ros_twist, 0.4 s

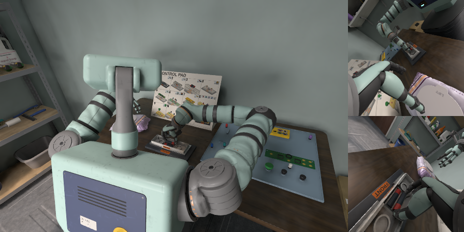R 484 43 787, 0 0 -100, 17 99 0, 30, tips 13 8 104, 12 65 105, 5 38 52. L 583 307 879, 0 -1 -100, 13 99 -1, 81, tips 13 10 103, 18 -89 104, 3 -90 105. Base. Camera -127 -263 1342, 78 34 -52, 35 -93 -9

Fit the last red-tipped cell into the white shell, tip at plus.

right_twist: {linear: {x: 0.000, y: -0.001, z: 0.003}, angular: {x: 0.00, y: 0.00, z: 0.00}}
right_gripper: {position: 0.034}
right_thumb: {thumb_x: -0.003, thumb_y: -0.045, thumb_z: 0.004}
right_index: {index_x: -0.003, index_y: 0.041, index_z: 0.007}
right_middle: {middle_x: 0.000, middle_y: 0.000, middle_z: 0.000}
left_twist: {linear: {x: 0.000, y: 0.000, z: 0.000}, angular: {x: 0.00, y: 0.00, z: 0.00}}
left_gripper: {position: 0.081}
left_thumb: {thumb_x: 0.000, thumb_y: 0.000, thumb_z: 0.000}
left_index: {index_x: 0.000, index_y: 0.000, index_z: 0.000}
left_middle: {middle_x: 0.000, middle_y: 0.000, middle_z: 0.000}
cmd_vel: {linear: {x: 0.000, y: 0.000}, angular: {z: 0.000}}
